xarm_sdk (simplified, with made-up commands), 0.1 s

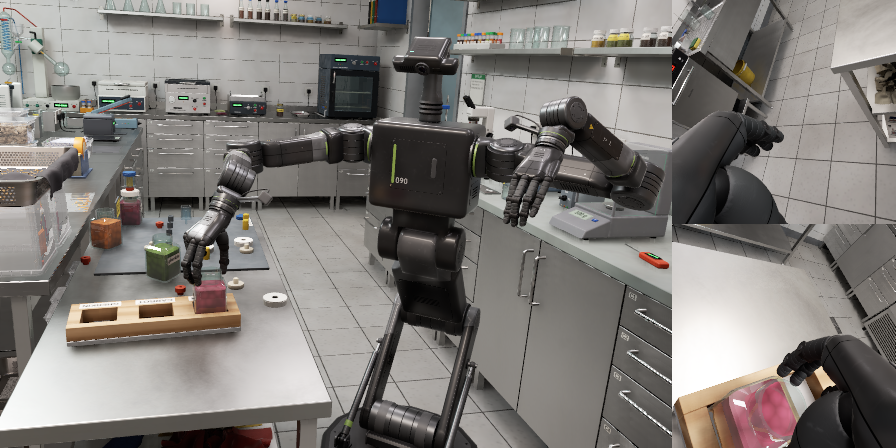R 632 -269 121, 1 1 -100, 99 -11 1, 70, tips 15 5 124, 25 89 126, 6 89 125, -10 41 60, -22 40 54. L 401 339 304, 0 0 -100, -97 25 0, 96, tips 15 12 123, 21 -106 124, 4 -106 125, -13 -107 122, -28 -104 102. Base. Camera 1628 513 585, -87 -42 -26, -45 89 5
right.set_servo_cartesian([632.4, -268.6, 120.9, 179.6, -0.8, 83.5])
right.set_gripper_position(616)
right.move_thumb(14.9, 4.7, 124.3)
right.move_index(24.5, 89.5, 125.5)
right.move_middle(5.9, 89.1, 125.5)
right.move_ring(-10.3, 41.2, 59.9)
right.move_little(-22.0, 40.0, 53.9)
left.set_servo_cartesian([400.8, 338.8, 304.2, 179.9, 0.1, -104.2])
left.set_gripper_position(850)
left.move_thumb(15.0, 12.0, 123.1)
left.move_index(21.1, -105.7, 124.2)
left.move_middle(4.0, -106.2, 125.3)
left.move_ring(-12.5, -106.9, 121.5)
left.move_little(-28.1, -104.4, 102.2)
base.move(0.0, 0.0, 0.0)

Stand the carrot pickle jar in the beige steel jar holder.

right.set_servo_cartesian([631.7, -269.3, 120.8, 179.7, -0.8, 83.5])
right.set_gripper_position(617)
right.move_thumb(15.0, 3.9, 124.0)
right.move_index(23.8, 88.8, 125.3)
right.move_middle(5.9, 88.8, 125.5)
right.move_ring(-9.8, 38.9, 63.6)
right.move_little(-20.8, 38.8, 58.2)
left.set_servo_cartesian([400.8, 338.7, 304.4, 179.9, 0.1, -104.2])
base.move(-0.1, 0.0, 0.0)
